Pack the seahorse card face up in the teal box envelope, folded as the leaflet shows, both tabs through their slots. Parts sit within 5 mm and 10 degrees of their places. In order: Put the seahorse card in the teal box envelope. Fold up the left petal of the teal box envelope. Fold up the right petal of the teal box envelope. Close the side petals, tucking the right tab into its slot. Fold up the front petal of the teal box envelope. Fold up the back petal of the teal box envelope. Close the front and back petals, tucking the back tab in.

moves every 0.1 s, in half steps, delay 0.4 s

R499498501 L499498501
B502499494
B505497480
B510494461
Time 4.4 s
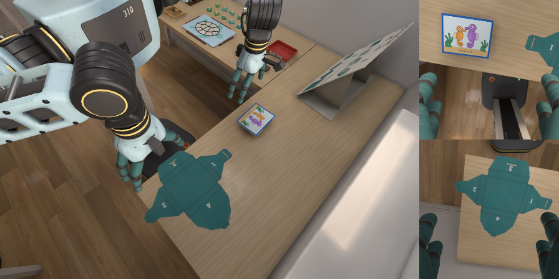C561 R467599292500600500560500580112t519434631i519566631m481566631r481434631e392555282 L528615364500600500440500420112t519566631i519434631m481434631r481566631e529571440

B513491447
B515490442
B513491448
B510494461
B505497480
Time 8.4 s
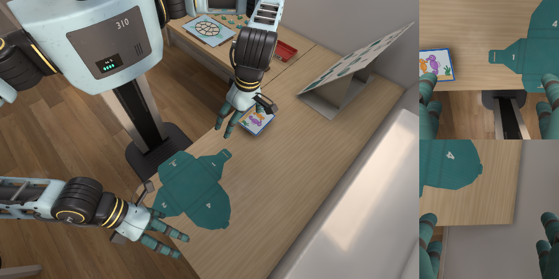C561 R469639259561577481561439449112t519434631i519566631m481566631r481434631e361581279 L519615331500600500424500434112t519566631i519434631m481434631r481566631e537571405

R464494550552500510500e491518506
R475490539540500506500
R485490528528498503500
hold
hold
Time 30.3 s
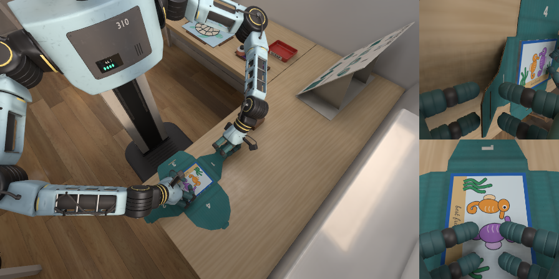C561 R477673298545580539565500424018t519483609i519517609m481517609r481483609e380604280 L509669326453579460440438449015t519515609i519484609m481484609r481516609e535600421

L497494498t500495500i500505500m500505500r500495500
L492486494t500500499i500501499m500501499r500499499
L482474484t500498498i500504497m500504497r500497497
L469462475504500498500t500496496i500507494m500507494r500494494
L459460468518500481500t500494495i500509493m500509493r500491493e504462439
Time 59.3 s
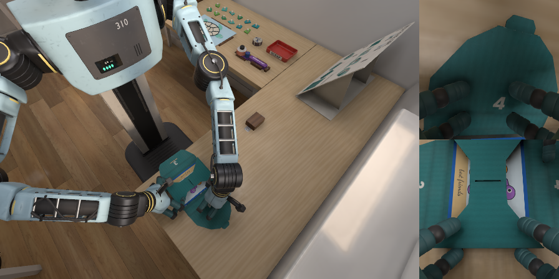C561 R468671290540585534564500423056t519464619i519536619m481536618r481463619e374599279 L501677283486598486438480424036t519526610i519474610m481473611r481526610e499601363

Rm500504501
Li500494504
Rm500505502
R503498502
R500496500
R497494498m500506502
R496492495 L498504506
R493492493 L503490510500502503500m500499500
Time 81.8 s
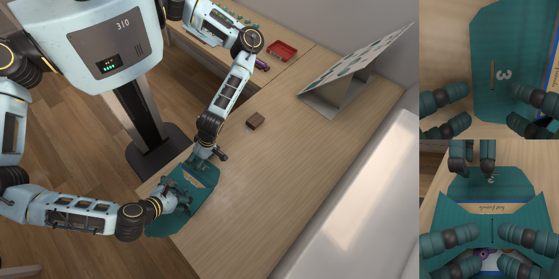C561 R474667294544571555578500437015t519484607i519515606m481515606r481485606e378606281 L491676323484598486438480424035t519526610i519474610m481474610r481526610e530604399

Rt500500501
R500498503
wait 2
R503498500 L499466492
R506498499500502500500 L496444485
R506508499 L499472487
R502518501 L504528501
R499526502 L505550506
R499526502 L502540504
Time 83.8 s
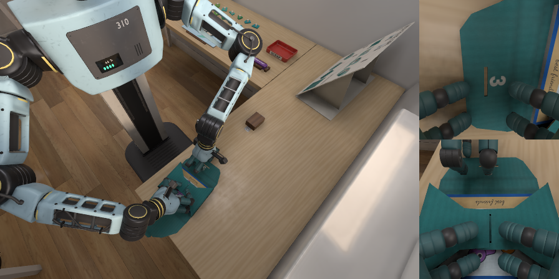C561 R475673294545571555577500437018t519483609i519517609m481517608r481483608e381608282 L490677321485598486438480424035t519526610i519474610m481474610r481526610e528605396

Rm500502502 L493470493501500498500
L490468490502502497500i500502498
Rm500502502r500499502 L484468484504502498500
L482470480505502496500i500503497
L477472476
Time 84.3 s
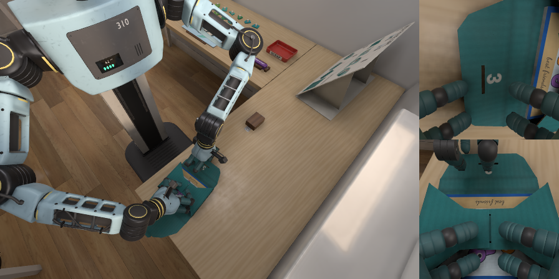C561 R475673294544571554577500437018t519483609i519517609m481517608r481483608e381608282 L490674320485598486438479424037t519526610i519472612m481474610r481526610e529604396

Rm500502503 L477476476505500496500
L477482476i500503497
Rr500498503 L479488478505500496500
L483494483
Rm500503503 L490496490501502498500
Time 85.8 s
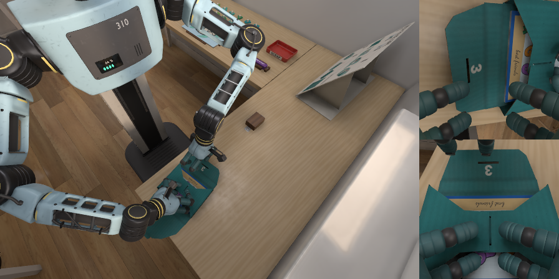C561 R475672294545571554577500437018t519483609i519517609m481517609r481484609e381608282 L487665317479596480439471426036t519526610i519474610m481474610r481526610e531602399

L520522497
Rr500495503 L508510499497498500500
L503504500r500501500
hold
hold
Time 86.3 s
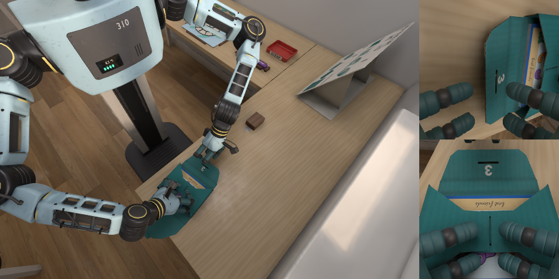C561 R475672294544571554577500437018t519483609i519517609m481517609r481484609e380608282 L496671322468587463444451433028t519523609i519478609m481478609r481522609e534604414

hold
Rm500505503
Rr500494503 L498498499
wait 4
Rr500497502
Rm500503502r500498502
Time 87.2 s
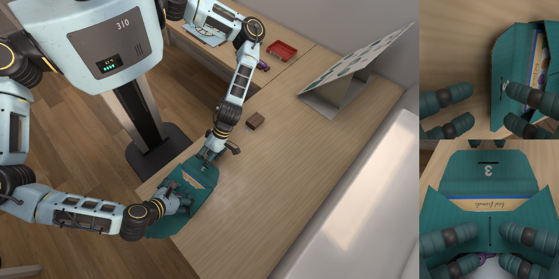C561 R475672294544571554577500437018t519483609i519517609m481518609r481482609e381608282 L497672321469587461445450433029t519523609i519478609m481477609r481523609e533605414

hold
Rm500502502r500499502 L497502498t500495500i500505500m500505500r500495500
L491510491
Rr500500502 L488518486t500495500i500505500m500505500r500495500
L486522482t500495500i500505500m500505500r500495500
Rm500501502 L486520482t500495500i500505500m500505500r500495500
Rr500501502 L488516486t500495500i500505500m500505500r500495500
L491510491t500495500i500505500m500505500r500495500
Rm500500502 L495506497t500495500i500505500m500505500r500495500
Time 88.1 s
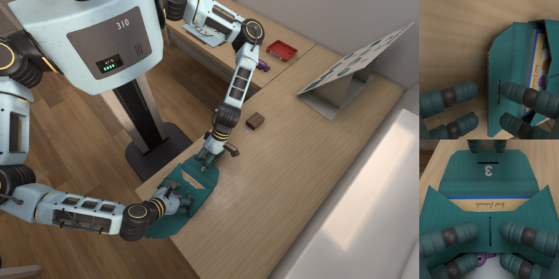C561 R475672294544571554577500437018t519483609i519517609m481518609r481481609e381608282 L495674320469587461445450433019t519518609i519482609m481482609r481518609e533606413

Rr500501501 Lt500495500i500505500m500505500r500495500
Rr500502501 Lt500495500i500505500m500505500r500495500
Rm500499501 L500498500t500500499i500500499m500500499r500495500
L498496499t500500499i500500499m500500499r500495500
Rr500502500 L495488494t500497498i500505497m500505497r500497498
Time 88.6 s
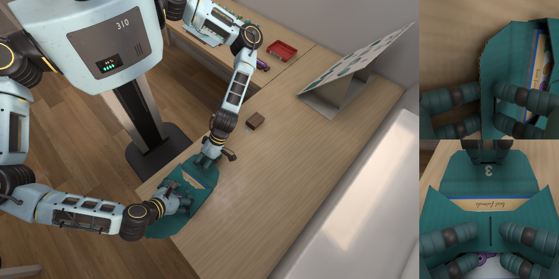C561 R475672294544571554577500437018t519483609i519517609m481519610r481481610e381608282 L494676317469587461445450433005t519510609i519489609m481489609r481511609e531608409

L486472485t500495497i500509494m500509494r500494495
L479464478502500497500t500493495i500512491m500512491r500492492
Rm500499501 L477470474510500490500t500495496i500509493m500509493r500492493
Rm500499500r500501500 L479482478522500479500t500496497i500507495m500507495
L482492480537500470500i500506497m500506497r500493496
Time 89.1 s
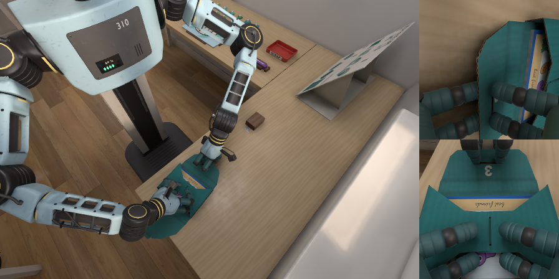C561 R475672294545571554577500437018t519483609i519517609m481518610r481483610e381608282 L493675317469587461445450433002t519508609i519490610m481490610r481508609e531608409

L484494484544500463500
L486490485543500464500r500493495
L489486487535500468500
Rr500500501 L490484490526500477500
L491484491519500484500
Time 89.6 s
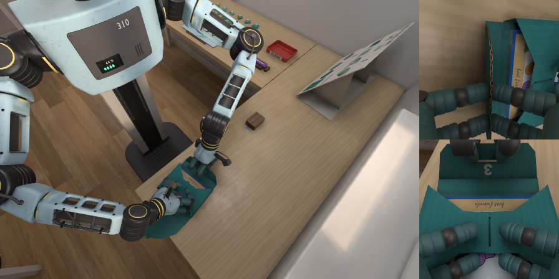C561 R475672294544571554577500437018t519483609i519517609m481517609r481484609e381608282 L490671312479594474440466427000t519506607i519494607m481494607r481506608e530605399

Rr500499501 L490486490514500488500
L490486490510500490500
L490488490507500493500
L495492497500500500500t500497498i500503498m500503498r500496496
L502496504481500516500t500499500i500501500m500501500r500499500
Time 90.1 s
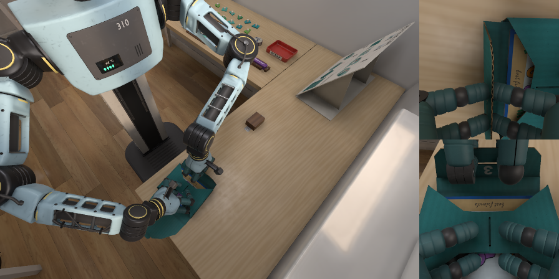C561 R475672294545571554577500437018t519483609i519517609m481517609r481484609e381608282 L488669310496600495437494423000t519507608i519494607m481494607r481506608e522600382

Rm500500502 L511502515461500534500t500502500i500498500m500498500r500502500
L518508523443500548500t500504500i500496500m500496500r500504500
Rr500498502 L522512528439500550500t500508499i500492500m500492500r500508499
L523514526452500539500t500518501i500480502m500480502r500519501
R497498500 L520506524t500515502i500483502m500483502r500516501
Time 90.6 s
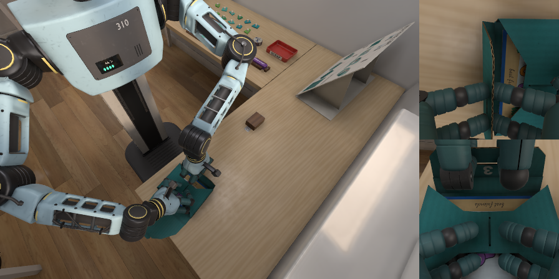C561 R475672294545571554577500437018t519483609i519517609m481517609r481484609e381608282 L487667309497600496437495423000t519507608i519493608m481493607r481507609e521599380

R492480497 L519484521496500502500i500488502m500488502r500511501
R482458484t500492500i500509501m500510502r500489502 L508460513510506485500t500495500i500504500m500504500r500496500
R464438462500498497500t500491501i500509502m500511501 L489434492515520469500r500493499
R448436438492488494500m500508500r500493500 L469430471502544460500r500493499
R440456422476462485500 L459448458477574456500
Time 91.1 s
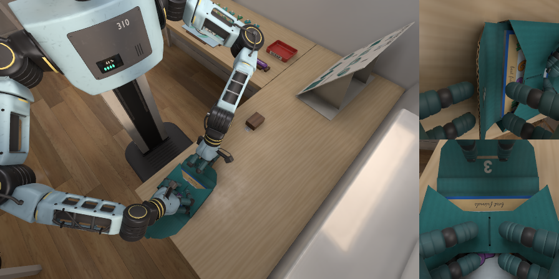C561 R475672294544571554577500437018t519483609i519517609m481517610r481483609e380608282 L491669313470588463444452432031t519524610i519476610m481476609r481523610e531606404

R442478419457434477500i500502500e503472490 L460472456454598462500
R450498422445412470500 L461490458440614467500
R455508429437402467500 L465496460433620469500
R459514431434398465500 L465498460431622470500e501504506
R457514432434398465500 L466506461434614472500
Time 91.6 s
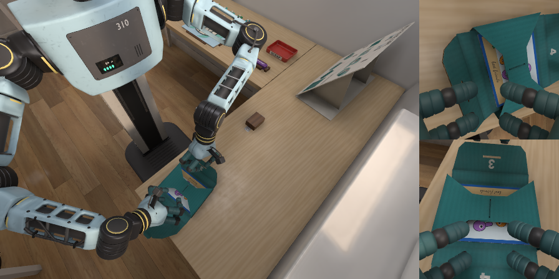C561 R467662283542573554584492446035t519474610i519525610m481526611r481474611e374603280 L487658310482593468419467452019t519518609i519482609m481482609r481518609e531599397

R456514431431396465500 L470526466443598476500
R458518435435402468500 L479546475457574481500
R464526444444416472500 L488562486474544489500
R473536459458438480500 L496560495486520495500
R484546478475462487500 L497540500
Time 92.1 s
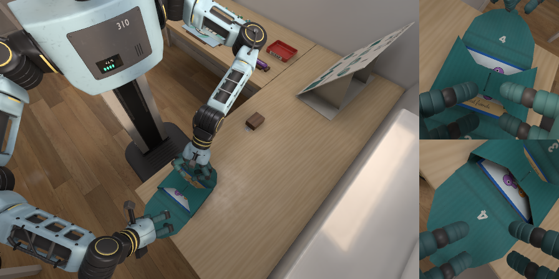C561 R457664268528586543590460520036t519474610i519526610m481526611r481474611e376600279 L480657300466579450410486541019t519517609i519482609m481482609r481518609e531599396

R493544490 L500520503
R498530499
hold
hold
hold
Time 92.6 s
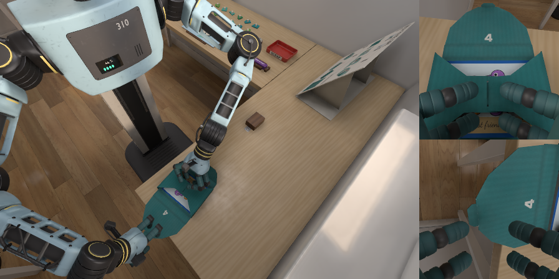C561 R451671257527592527559462571036t519474610i519526610m481526611r481474611e372600279 L477668297457574448423500564019t519517609i519482609m481482609r481518609e527605395

hold
hold
hold
L499498504
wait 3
R502512504506500495500 L502508504
R504524505513498489500 L504518505500498500500
R507530510513498489500e519516504 L504526505
R511526513 L503526502
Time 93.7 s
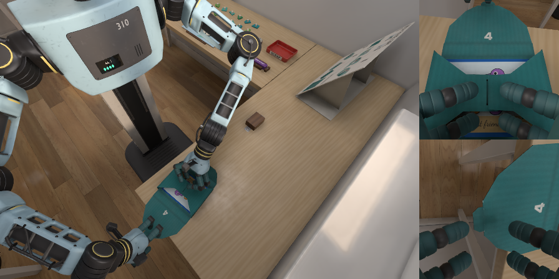C561 R451674257527593527558462572036t519474610i519526610m481526611r481474611e373602280 L478668298457574448423500564019t519517609i519482609m481482609r481518609e527606395

R513516519 L500522503
R515508520496500502500 L500518503
R512500518489500509500
R507498510481500516500
R503494502477500518500
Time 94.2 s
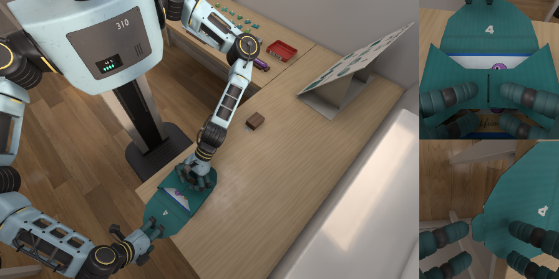C561 R453679259531589533556455570036t519474610i519526610m481526611r481474611e375604281 L478672298458574448422500563019t519517609i519482609m481482609r481518609e527607395

R500494497476500520500 L500508503
R497492498476500520500
R497492498475500521500 Lm500501501r500499501
R500492500474500523500
R502492501474500523500 Lr500499502
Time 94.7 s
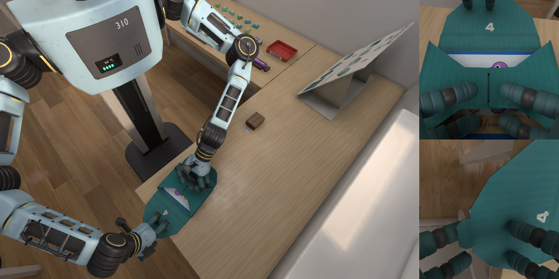C561 R454679261524594524559467574036t519474610i519526610m481526611r481474611e376603280 L478673298458574448422500563019t519517609i519482609m481483608r481517608e526608395

R504492505476500520500 L499508504m500500502
R505492506478500516500i500501501
R506492509482500514500t500501499 Lr500500502
R507494510483500513500
R509496511489500509500i500502502
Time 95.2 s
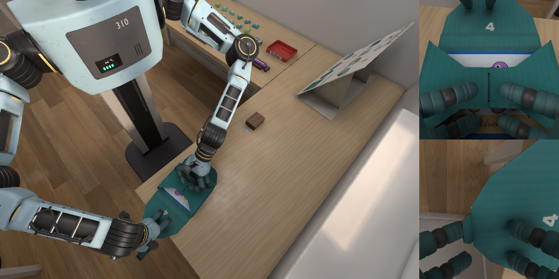C561 R454678260509599506562489578036t519474611i519525610m481526611r481474611e379600279 L478673298458574448422500563019t519517609i519482609m481483608r481517608e526608395

R507498510493500507500
Ri500502502
Ri500501501
Ri500500499 Lm500500502r500501502
hold
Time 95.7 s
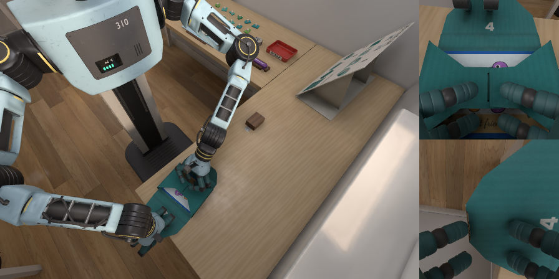C561 R454677261501600495562503578035t519474611i519525610m481526611r481474611e382599279 L478673298458574448422500563019t519517609i519482609m481483609r481517609e526608395

hold
R499494492519500484500
R492492484539500469500 Lr500501502
R471500489556500459500
R456514503560500457500t500504499i500496499m500496499r500504499
R465522514561500455500m500491498r500509498
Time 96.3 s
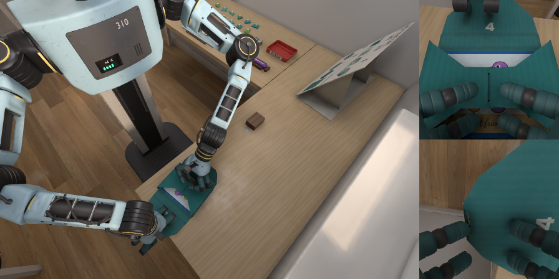C561 R455677261499600493562506578036t519474610i519526610m481526611r481474611e384599279 L478673298458574448422500563019t519517609i519482609m481483609r481517609e526608395

R486522519561500453500t500504499e487536515
R508512520554500455500t500505500i500494499m500495499r500505499
R515502520544500460500t500505500m500495500r500505500
R513496517529500474500t500505500i500495500m500495500r500505500
R507496510t500505500i500495500m500495500r500505500
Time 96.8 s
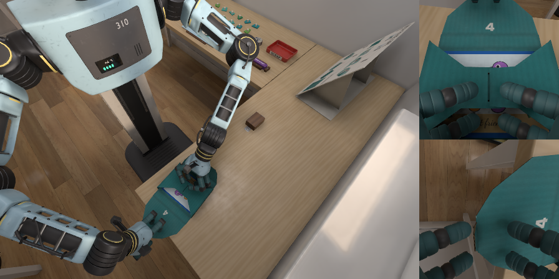C561 R450678262523593528558464573030t519477609i519524610m481523610r481477610e374602280 L478673298458575448422500563019t519517609i519482609m481483609r481517609e526608395

Rt500505500i500495500m500495500r500505500 Lm500499502
Rt500505500i500495500m500495500r500505500
Rt500505500i500495500m500495500r500505500
Rt500505500i500495500m500497500r500503500
Rt500499500i500495500m500500499r500500499
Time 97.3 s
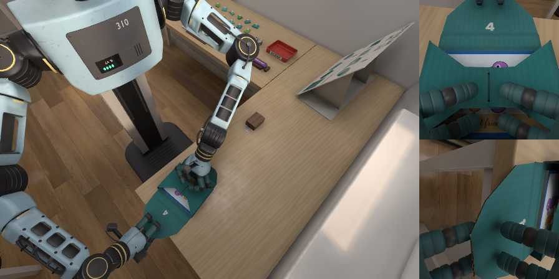C561 R452679265543573553546432557017t519484609i519517609m481515609r481485609e375608282 L478673298458575448422500563019t519517609i519482609m481483609r481517609e526608395

Rt500499499i500495500m500500499
Rt500502498i500498499m500497498r500504498
Rt500506496i500495496m500494496r500508495 Lm500498501
Rt500509495i500493494m500490494r500512492
Rt500508495i500491493m500491494
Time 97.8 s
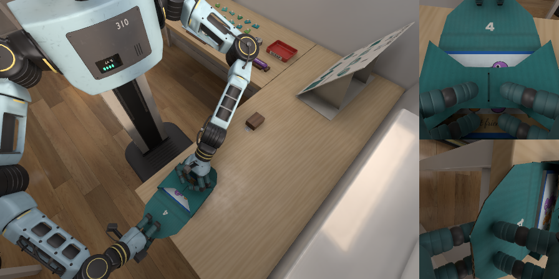C561 R452679266543573553545431557006t519489610i519511609m481512610r481489610e375609283 L478673298458575448422500563019t519517609i519482609m481483609r481517609e526608395

Lr500502503
R500500500496500502500i500492495
R502482504491500509500
R504460508485500514500t500506496 Lm500499502
R510440514486500512500 Lr500503503
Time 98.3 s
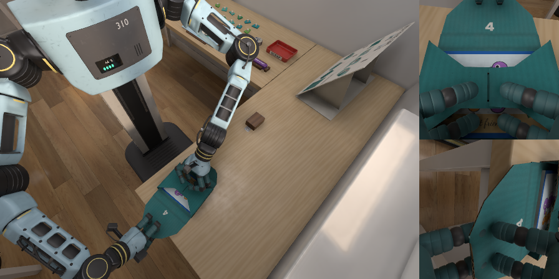C561 R453678266543573553545431557004t519490609i519510608m481510608r481490609e376609283 L478673298458574448422500563019t519517609i519482609m481483609r481516609e526608395

R515432520
R520438524
R522450528 Lm500499502
R525460530t500503498i500496498r500506496 Lr500503503
R527468534496500502500m500495497r500505497
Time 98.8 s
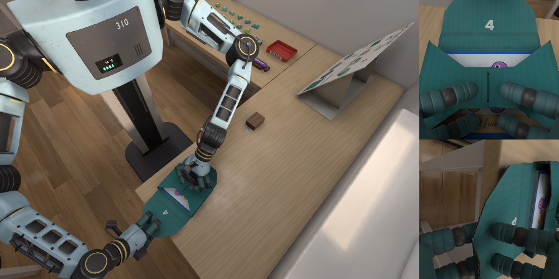C561 R453673266540577549548437561000t519492608i519508607m481508607r481492608e372605281 L478673298458574448422500563019t519517609i519482609m481483609r481516609e526608395

R529476538480500518500t500502499
R532482541460500535500e533466484
R532488541447500546500m500494496 Lr500504503
R531492539445500546500
R527492531449500540500
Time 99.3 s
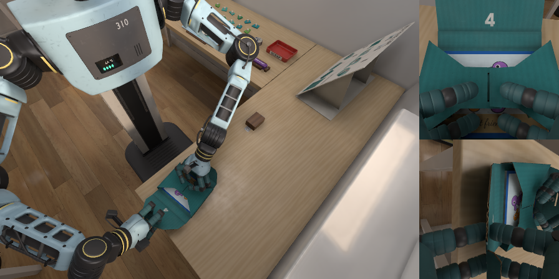C561 R457663271539579547550439562000t519494607i519507606m481507606r481494607e370602280 L478673298458575448422500563019t519517609i519482609m481483609r481517609e526608395

R521488525458500531500
R518484520469500522500m500494495r500504498
R514484518478500516500i500495497
R513484517485500514500
R511486515489500509500i500495496
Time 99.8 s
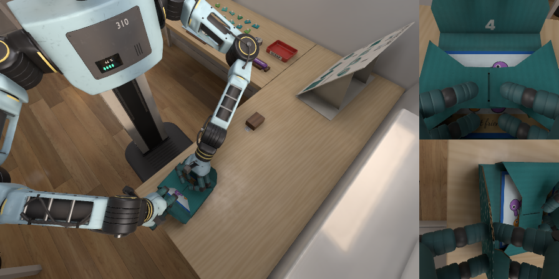C561 R462661278515597519561476576000t519494607i519507607m481507607r481494606e379596278 L478673298458574448422500563019t519517609i519482609m481483609r481517609e526608395

R511486515493500507500
R507490510t500501499i500497497m500495496r500503498 Lm500498502
R497494498514500490500t500501500i500499499m500498499r500501500
R482500480534500473500t500499500i500501500m500501500r500499500
R470506463554500455500t500497500i500503500m500503500r500497500
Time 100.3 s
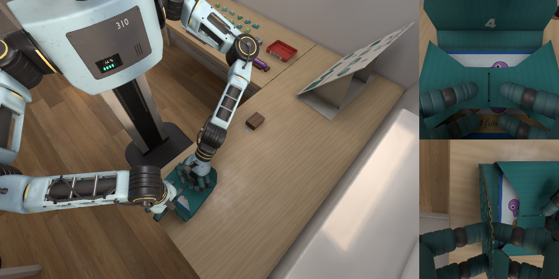C561 R465658282502600503563496578000t519493607i519507607m481507607r481494607e388593277 L478673298458574448422500563019t519517609i519482609m481483609r481517609e526608395

R461514455563500447500t500495500i500505500m500505500r500495500
R462520453563500447500t500482501i500517501m500518501r500482501
R466520458554502452500t500483502i500517502m500517502r500482502 L499506504m500497502
R473498466t500487502i500513502m500513502r500486502e467510508 L501486506
R478470472514504488500t500504500i500497500m500497500r500502500 L505460511500500500500t500506500i500495500m500491502r500510503
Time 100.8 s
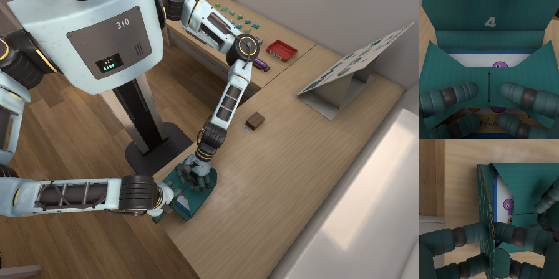C561 R464657281512598516561480576000t519492607i519508608m481508608r481492607e382595277 L478673298458574448422500563019t519517609i519482609m481483609r481517609e526608395

R479446475504516508500t500504499i500494498m500494498r500506498 L519420526507500493500t500516507i500484507m500478508r500523509
R474440474505532523500t500504500i500496500m500496500r500504500 L535392547515500486500t500523518i500474522m500473521r500527520
R473454473518558537500i500499500m500499500 L557396575520500482500t500519520m500480519r500519518
R472474470528582547500t500503499i500496498m500496498r500503499 L576418596522500484500
R473490469536598553500t500503500i500498500m500498500r500503500 L590458611517500487500t500506506
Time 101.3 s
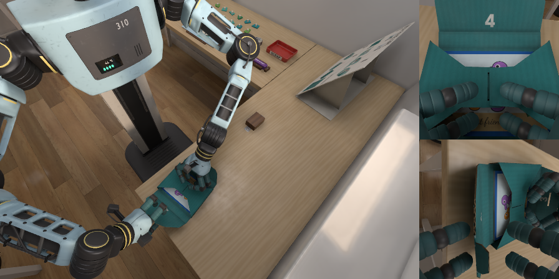C561 R458658273537580546551440562032t519476609i519524610m481524610r481476609e370599279 L479671298458575448422500563020t519518609i519482609m481481610r481520611e527607396

R473496469539606555500t500502498i500496498m500496498r500504498 L592494612
R472496470542608555500t500500501i500501501m500501501r500500501e498484496 L574526595507502497500
R474498471540606554500t500502499i500497499m500497499r500503499 L553542570504502498500
R475500473539600552500t500499501i500501501m500501501r500499501 L530534541
R481504479533590546500t500501499i500497499m500497499r500503499 L513520519
